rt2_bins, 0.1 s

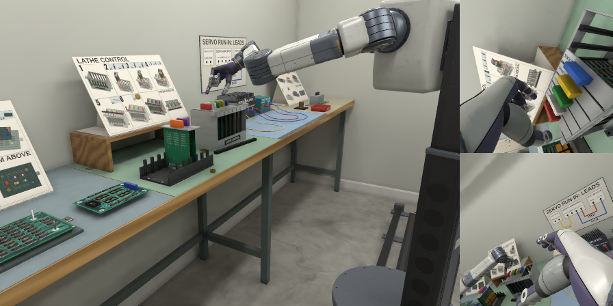R 470 -204 1233, 2 97 -23, 95 5 31, 96, tips 15 -12 123, 21 106 124, 4 106 125, -13 107 122, -28 104 102. L 662 364 1055, -22 62 -75, -94 -34 0, 44, tips 15 -6 125, 15 -87 126, 7 -44 72, -10 -42 62, -21 -39 57. Base. Camera -468 1159 1216, 76 -58 -29, -61 -79 -1

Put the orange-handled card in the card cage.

0 128 128 128 128 128 128 0 128 128 128 128 128 128 128 128 128 128 128 128 128 128 128 118 145 128 128 128 128 142 128 128 128 128 128 128 128 128 128 128 128 129 128 128 128 128 128 128
